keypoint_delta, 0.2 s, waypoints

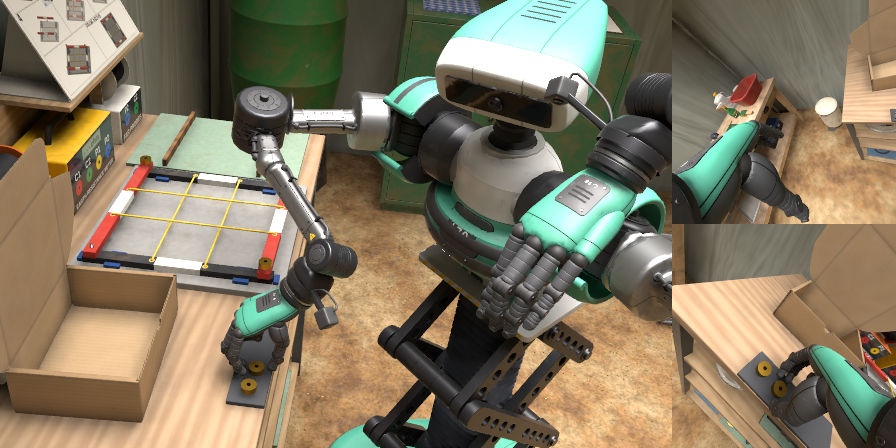R -53 814 814, 0 100 0, -99 0 -14, 32, tips 15 23 125, 24 70 126, 6 70 125, -10 40 66, -22 39 60. L 235 433 559, 0 100 0, 80 0 59, 96, tips 15 12 123, 21 -106 124, 4 -106 125, -13 -107 122, -28 -104 102. Base. Camera 1701, 5 55 83, 100 -9 0

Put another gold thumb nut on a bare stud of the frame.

R500500500481500497519500503t500512500i500488500m500489500r500500500l501500499 L500500500 B500500500
